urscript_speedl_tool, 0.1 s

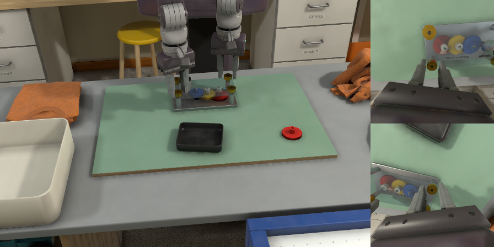R -51 652 1049, 0 100 1, -88 1 -47, 32. L 99 653 1132, -1 100 0, -98 -1 18, 32. Base. Camera 1493, -3 59 80, 100 5 0

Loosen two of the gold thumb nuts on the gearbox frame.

speedl(in_tool([0.003, -0.002, 0.002, 0.00, 0.00, 0.00]), a=5) # right
rq_move(228) # right
speedl(in_tool([-0.002, 0.007, 0.000, 0.00, 0.00, 0.00]), a=5) # left
rq_move(228) # left
set_base([0.000, 0.000, 0.00])
